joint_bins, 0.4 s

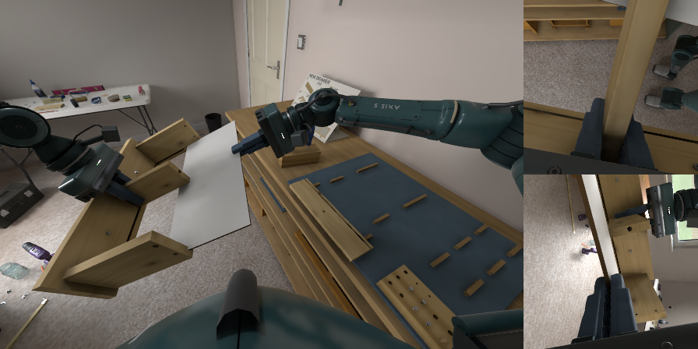R joints 98 40 -98 98 -29 41 -158, 463 17 312, -6 90 -42, -7 42 90, 3. L joints 101 74 -98 113 112 -72 -49, 417 258 230, 7 -43 -90, -99 -10 -3, 14. Torso joints 466. Base. Head -5 42. Camera 113 -7 551, 74 -7 -67, -9 -100 0

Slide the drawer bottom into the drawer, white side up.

121 105 125 124 120 108 134 1 128 128 128 128 128 128 128 1 128 128 128 128 128 128
